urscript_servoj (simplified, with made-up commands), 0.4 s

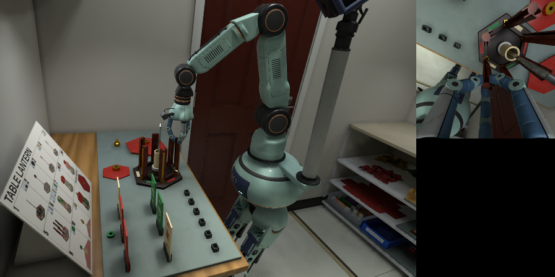R joints 10 5 124 2 45 79, 361 -64 194, 1 0 -100, -1 -100 0, 8, tips 0 -11 146, 11 7 147, -11 6 146. Torso joints 310. Base. Camera 664 823 626, -40 -82 -40, -92 38 13
servoj([0.1786, 0.0909, 2.1686, 0.0283, 0.7877, 1.3796])
rq_move(241)
set_thumb([0.000, -0.011, 0.146])
set_index([0.011, 0.007, 0.147])
set_middle([-0.011, 0.006, 0.146])
set_torso([0.310])
set_base([0.000, 0.000, 0.0000])

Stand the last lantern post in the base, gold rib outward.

servoj([0.1803, 0.0923, 2.1983, 0.0402, 0.7295, 1.3687])
rq_move(242)
set_thumb([0.000, 0.008, 0.135])
set_index([-0.012, -0.009, 0.129])
set_middle([0.011, -0.006, 0.131])
